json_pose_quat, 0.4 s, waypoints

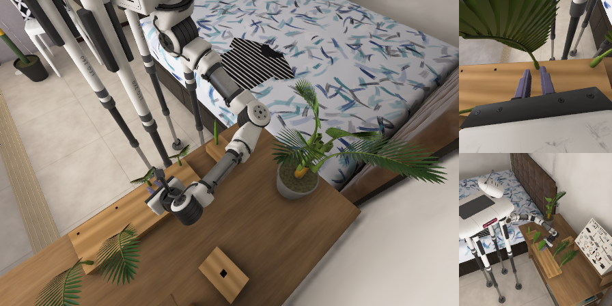R 369 -391 86, -81 11 -58, 15 99 -1, 19. Base. Camera 719 -505 754, -25 46 -85, 86 50 2
{"arm": {"position": [0.369, -0.391, 0.086], "rotation": [0.460, -0.067, -0.885, -0.030], "gripper": 0.019}, "base": [0.000, 0.000, 0.000]}

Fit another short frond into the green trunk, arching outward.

{"arm": {"position": [0.330, -0.384, 0.056], "rotation": [0.459, -0.071, -0.885, -0.031]}}
